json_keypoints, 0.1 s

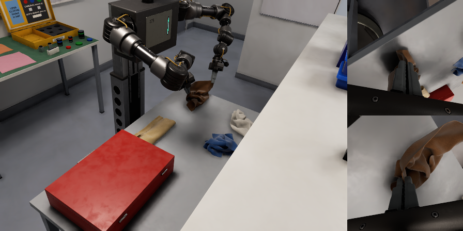R 318 66 96, 5 43 -90, 42 81 41, 2. L 367 281 95, 17 -50 -85, 76 -48 43, 2. Base. Camera 1027 -1113 941, -45 66 -60, 80 60 7
{"right": {"points": [312.2, 14.4, 204.4, 313.6, 57.6, 91.9, 322.8, 75.4, 101.0]}, "left": {"points": [346.4, 341.4, 197.4, 374.9, 276.1, 100.1, 358.2, 286.6, 90.7]}, "base": [0.0, 0.0, 0.000]}

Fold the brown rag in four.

{"right": {"points": [327.0, 10.4, 225.7, 325.4, 47.8, 111.1, 336.9, 65.0, 118.7]}, "left": {"points": [359.6, 328.3, 220.4, 383.3, 269.2, 118.2, 365.9, 278.7, 110.9]}}
